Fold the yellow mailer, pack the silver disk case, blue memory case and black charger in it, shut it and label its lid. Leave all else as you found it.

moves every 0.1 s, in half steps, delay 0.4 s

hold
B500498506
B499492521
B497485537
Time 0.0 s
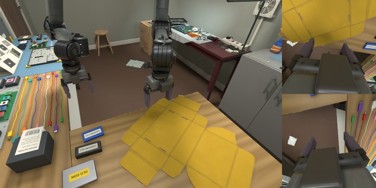C540 R429614389500600500408500461094e388561460 L519612372500600500408500461094e529563462

B497482545
B498484540
B498490525
hold
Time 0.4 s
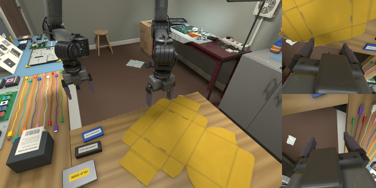C540 R431614387500600500410500457094e387561458 L522612373500600500410500457094e528563463

hold
hold
hold
hold
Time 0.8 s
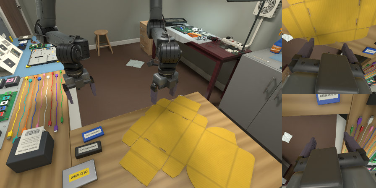C540 R434614381500600500414500448094e383561446 L526612377500600500415500448094e522563468

hold
hold
L504500494497500499500
L511498488494498494500
L519498481490496489500
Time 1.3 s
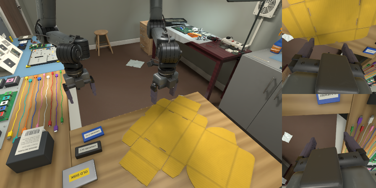C540 R434614382500600500414500449094e383561447 L526612377500600500414500448094e523563468

L524496473487494487500
L527496468485494486500
L529494462480494486500e543494496
L530496464476492487500e554492496
L529496467476492491500e558488497
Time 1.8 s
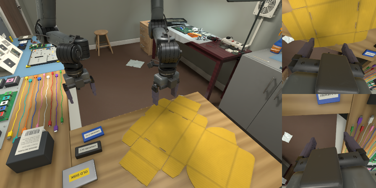C540 R434614382500600500414500449094e383561447 L529612374506600494415502447094e527563467

L526500470477494495500e559486499
L523504480478496499500e561482500
L521510493482496504500e564480501
L523516507488494508500e561476500
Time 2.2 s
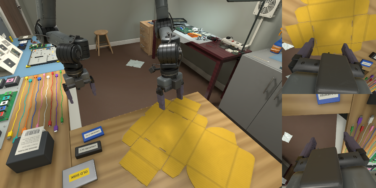C540 R434614382500600500414500449094e383561447 L535611366517596479419502441094e538561466

L524520519496492512500e559476501
L526522531501490515500e558474501
L529524543505488515500e552472503
L532524550511488513500e547472503
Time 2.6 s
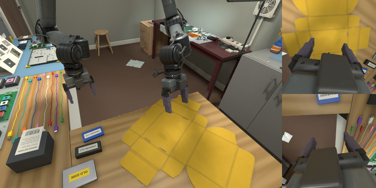C540 R434614382500600500414500448094e383561447 L540612362519593467421494439094e549558466

L532522550512486511500e541476503
L531516548512486511500e535478503
L526512546513488508500e527480504
L521510537510490505500e520486502
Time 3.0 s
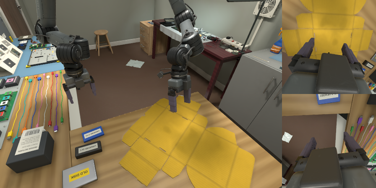C540 R434614382500600500414500448094e383561447 L547618371512594469427487433094e565550467

L514506523508494504500e513490500
L508502512e506496498
Le502498499
L500500500500498500500
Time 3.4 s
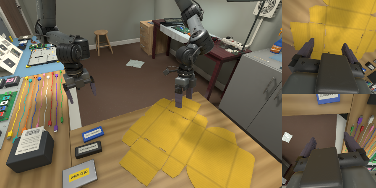C540 R434614382500600500414500448094e383561447 L553621381508597479435489425094e571546468

L499500498
hold
hold
hold
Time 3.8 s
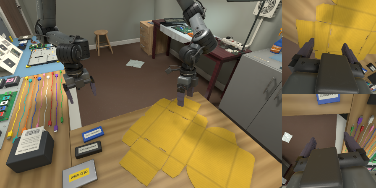C540 R434614382500600500414500449094e383562447 L555622384507598481437490423094e572545468

R503500497
R509502490496500501500
R518504479492498503500
R529506467488496502500e515508482
R542506456484496501500e520510478 L500500500
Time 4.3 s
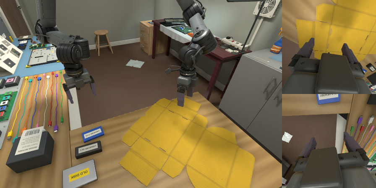C540 R434614382500600500414500449094e383562446 L555622383507598481437490423094e572546468

R556504447479496501500e523510469
R570502438475494500500e526510459
R586498430472492497500e531510454
R603492424468490494500e535510448
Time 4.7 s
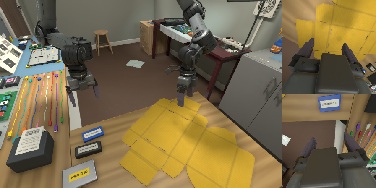C540 R441616375498600491415494447094e386563442 L554622383507598481437490423094e572546468

R622486424464488487500e538508445
R640480427462484481500e543506441
R658474435462480477500e545500434
R668466447464476470500e546494429
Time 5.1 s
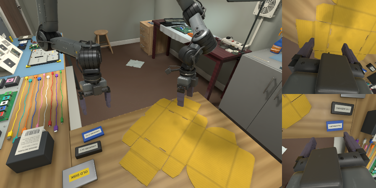C540 R459615359500595470418483445094e392565430 L554622383507598481437490423094e572545468

R674464464469474466500e546490429
R674466485475470464500e549484426
R670470503483464463500e546476425
R656480518492460465500e543468422
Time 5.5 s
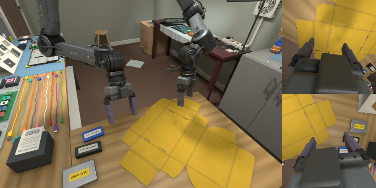C540 R488611346517584448423479440094e399566418 L554622383507598481437490423094e572546468

R634492532502458470500e541462422
R607506541513460476500e540456425
R580518542522462484500e538450426
R550528536527464493500e535446429
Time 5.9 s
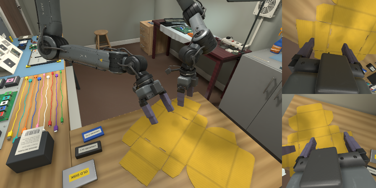C540 R530604344555564446437489423094e413560397 L555622383507598481437490423094e572546468

R520536527532470502500e532442434
R493542515534478514500e534440440
R472546503534486524500e535438448
R453546493530494532500e538440455
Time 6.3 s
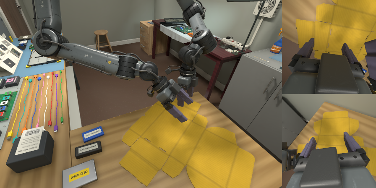C540 R548606351573561469458505410094e420552385 L555622383507598481437490423094e572546468

R440544480524500538500e540442463
R432538468517506543500e543446471
R430526456510512541500e540450476
R431514452507514538500e534452482
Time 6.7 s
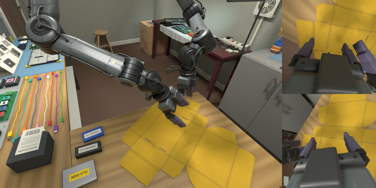C540 R543617353565576497468524409094e429536369 L555622383507598481437490423094e572546468

R434504451503516535500e531458485
R444496454502516529500e526464489
R455492461499512522500e520472491
R466492467499510515500e514476493
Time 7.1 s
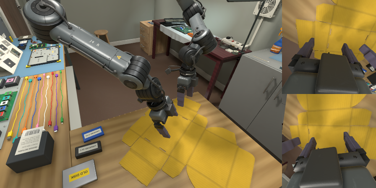C540 R528623344539592501453521414094e437525364 L555622383507598481437490423094e572545468

R476494481499508511500
R489496493
R497500499499500503500
hold
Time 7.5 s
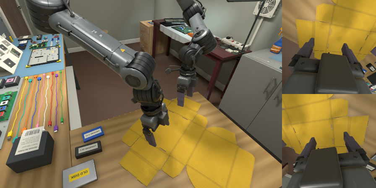C540 R517622335523597498441512420094e441518361 L554622383507598481437490423094e572546468

hold
hold
R500504500 L500504500
R500516500e501518502 L500516500e500516500
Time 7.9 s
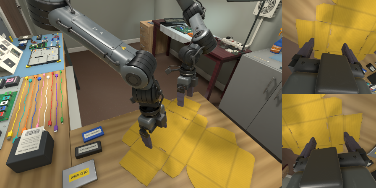C540 R515622334520598497440510421094e442518361 L554622383507598481437490423094e572546468

R501532502e500534500 L498532501e500532500
R499542503e500542500 L499542503e500540500
R500540500e502540499 L500542500e500540500
R502532499e499534498 L502532499e502538499
R502518499e499520498 L500516500e502522499
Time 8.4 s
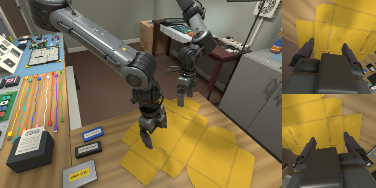C540 R516624334520598497440510421094e442522362 L555624383507598481437490423094e572549468

hold
L501500497
hold
hold
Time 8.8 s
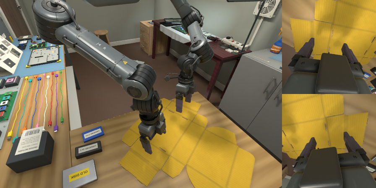C540 R516632334520598497440510421094e442528361 L554632384507598481437490423094e572556468

R500536500500500500486 L500538500500502500486
R500568500 L499570498
R499560504 L499562504
R500534500500502500500 L501536502
